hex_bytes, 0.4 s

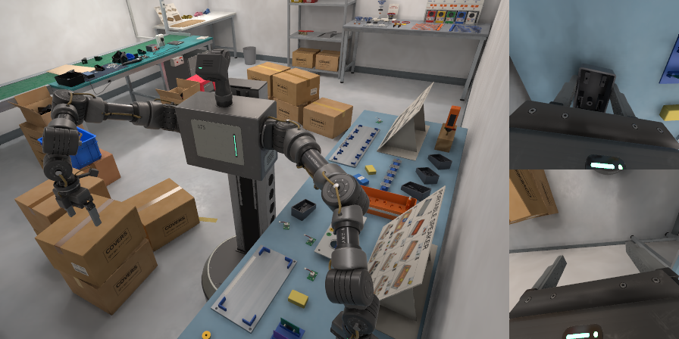R -607 697 768, 0 100 0, 91 0 -42, 110. L 199 896 404, -1 100 0, -68 0 73, 57. Base. Camera 931, -3 57 82, 100 6 0

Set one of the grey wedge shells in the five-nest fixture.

8008008008008008000008849A04F180B7E5A3294F800800800
